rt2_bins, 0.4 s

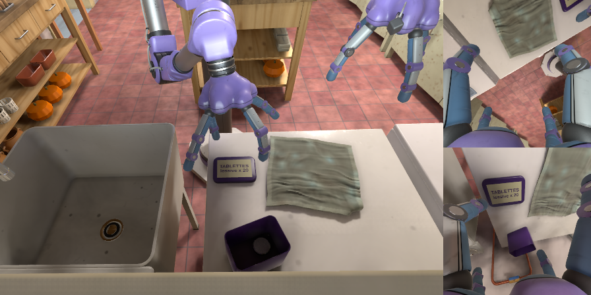R 662 -337 162, 38 -5 -92, 92 15 37, 159, tips 0 -92 179, 145 0 158, 0 86 179, -145 0 158. L 737 18 282, 0 0 -100, -36 -93 0, 195, tips 0 110 179, 110 0 179, 0 -110 179, -110 0 179. Camera 994 -575 643, -55 32 -77, 54 84 -4

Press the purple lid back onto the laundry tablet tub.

0 118 132 124 112 139 178 61 128 130 127 132 128 125 128 134 127 124 128 126 128 128 128 128 128 128 0 128 128 128 128 128 128 128 128 128 128 128 128
